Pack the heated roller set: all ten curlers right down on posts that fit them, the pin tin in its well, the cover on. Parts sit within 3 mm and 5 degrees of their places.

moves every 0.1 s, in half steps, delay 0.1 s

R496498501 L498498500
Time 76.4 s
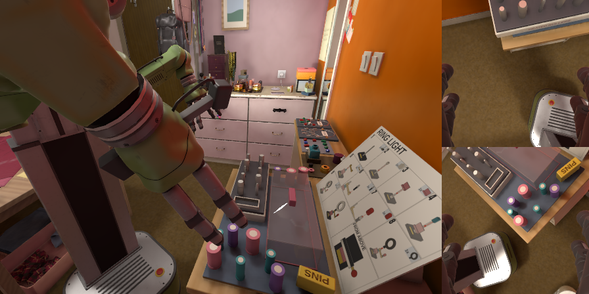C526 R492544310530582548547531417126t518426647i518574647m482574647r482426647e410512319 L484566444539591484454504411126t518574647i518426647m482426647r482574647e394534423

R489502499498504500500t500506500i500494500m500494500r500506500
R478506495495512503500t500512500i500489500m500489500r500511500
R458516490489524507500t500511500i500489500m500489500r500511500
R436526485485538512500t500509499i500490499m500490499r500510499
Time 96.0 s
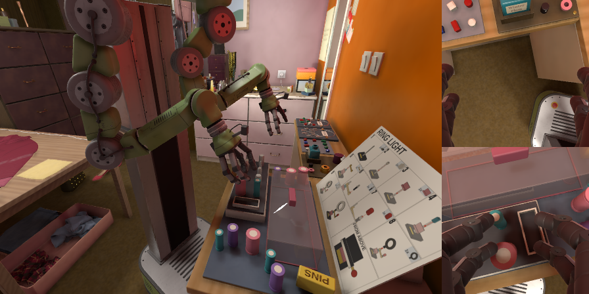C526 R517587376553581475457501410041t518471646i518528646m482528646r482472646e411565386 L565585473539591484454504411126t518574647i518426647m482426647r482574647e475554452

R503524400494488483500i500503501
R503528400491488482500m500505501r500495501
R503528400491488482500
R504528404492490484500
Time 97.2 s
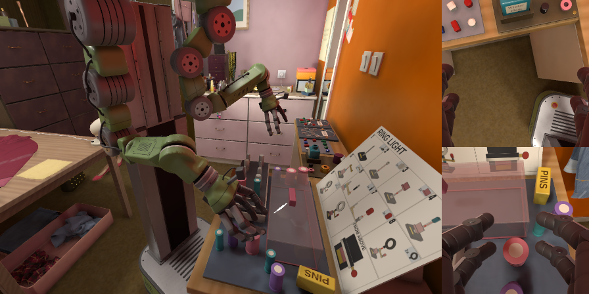C526 R519596339572566479472500404044t518470647i518530647m482531647r482469647e415565401 L565585473539591484454504411126t518574647i518426647m482426647r482574647e475554452

R502532500
R500534500
R500528500
R498516500
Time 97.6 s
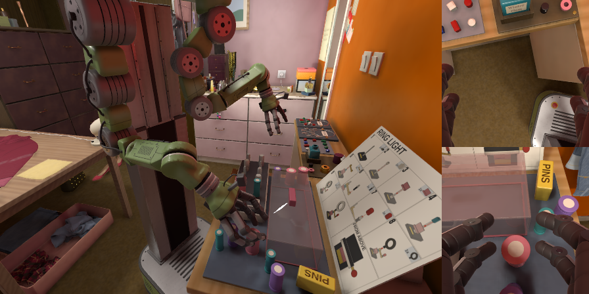C526 R519602339572566479472500404044t518470647i518530647m482531647r482469647e414565401 L565585473539591484454504411126t518574647i518426647m482426647r482574647e475554452

R499504502
hold
R500500500t500504500i500497500m500497500r500503500
Rt500506500i500495500m500495500r500505500
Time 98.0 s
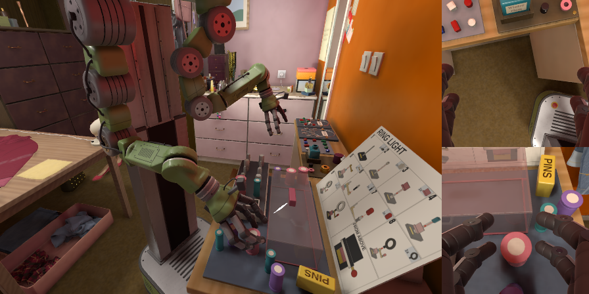C526 R519603339572566479472500404044t518470647i518530647m482531647r482469647e414565401 L565585473539591484454504411126t518574647i518426647m482426647r482574647e475554452

Rt500506500i500495500m500495500r500505500
Ri500495500m500495500r500505500
Rt500504499i500495499m500495499r500505499
Rt500510497i500487496m500487496r500513496
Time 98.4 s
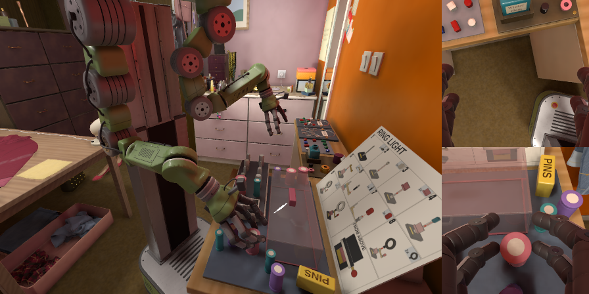C526 R520603339572566479472500404032t518476647i518525647m482526647r482474647e414565401 L565585473539591484454504411126t518574647i518426647m482426647r482574647e475554452

R498496500t500499500i500499500m500497500r500502500
R498480500t500497501i500503501r500502500
R501460504500498500500
R505440521500494500500m500497500r500503500
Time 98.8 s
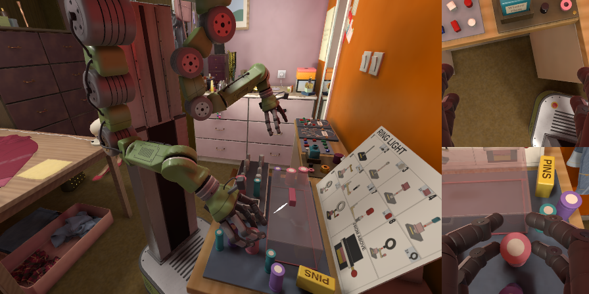C526 R519600339572566479472500404027t518478647i518521646m482525647r482475647e415565401 L565585473539591484454504411126t518574647i518426647m482426647r482574647e475554452

R509428543500488500500r500504500
R511440561500476500500m500496499
R514456573500468500500
R517464574500464500500m500495499r500504499
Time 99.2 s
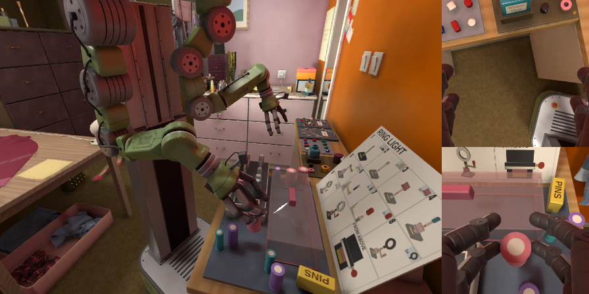C526 R522587350574566488485500401029t518478647i518523646m482525647r482476647e413564399 L565585473539591484454504411126t518574647i518426647m482426647r482574647e475554452

R517466574502462500500m500495499r500505499
R517468574502462500500
R517468574502462500500
R517466574502462500500m500495498r500505498
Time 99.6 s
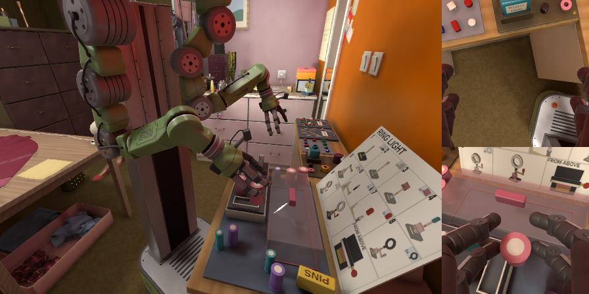C526 R525580366575566508512500401029t518477647i518523646m482524647r482476647e415565395 L565585473539591484454504411126t518574647i518426647m482426647r482574647e475554452

R517466576502464500500m500494498r500506498
R517466574500464500500
R515470575500462500500
R517486574502462500500r500506498
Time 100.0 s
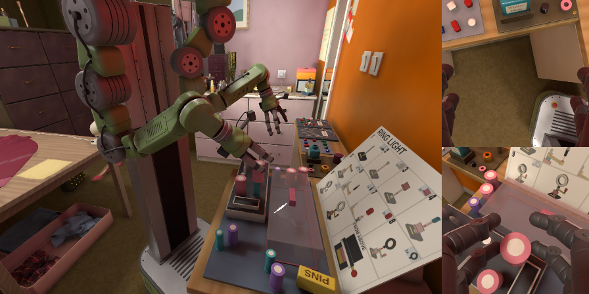C526 R529572383570566528537499407029t518477647i518523646m482524647r482476647e422566390 L565585473539591484454504411126t518574647i518426647m482426647r482574647e475554452

R515506568502464500500m500494498
R509524545502470500500m500493498r500507498
R503534520502478500500
R500524506500488500500
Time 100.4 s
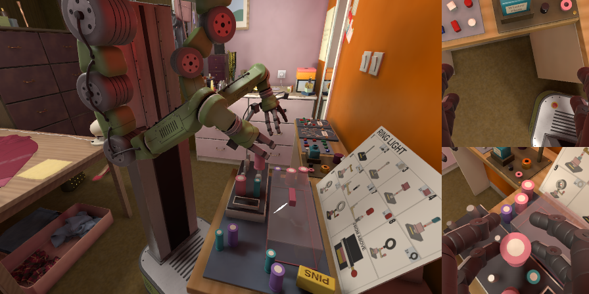C526 R531575396561566544558500419029t518477647i518523646m482524647r482476647e426566388 L565585473539591484454504411126t518574647i518426647m482426647r482574647e475554452

hold
R498500500500498500500m500492498r500508498
hold
hold
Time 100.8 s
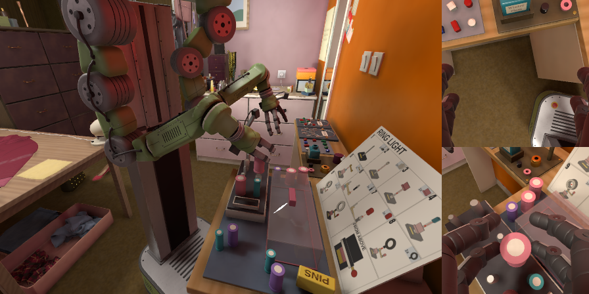C526 R531577396560566546562500421029t518477647i518523646m482524647r482476647e426566388 L565585473539591484454504411126t518574647i518426647m482426647r482574647e475554452

R500510498
R500520498
R498524500r500509498
R498528500m500491498
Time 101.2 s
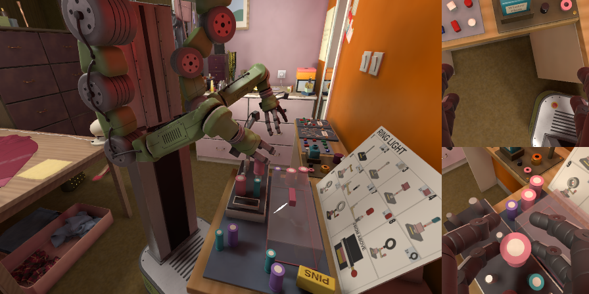C526 R531580396559566546562500421029t518477647i518523646m482524647r482476647e425567389 L565585473539591484454504411126t518574647i518426647m482426647r482574647e475554452

R498546500
R498558500
R500550500r500509498
R498534500t500497500i500503500m500493498r500506498
